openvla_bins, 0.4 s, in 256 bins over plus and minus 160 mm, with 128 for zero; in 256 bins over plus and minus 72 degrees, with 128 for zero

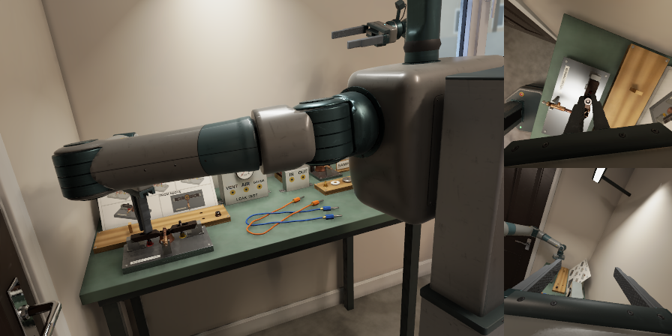R 315 -447 1167, -98 21 -8, -18 -55 81, 128. L -325 181 1025, 11 94 32, -72 -15 68, 17. Base. Camera 546, -10 -94 -32

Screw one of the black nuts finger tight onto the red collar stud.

128 128 128 128 128 128 255 128 128 128 131 156 137 0 128 128 128
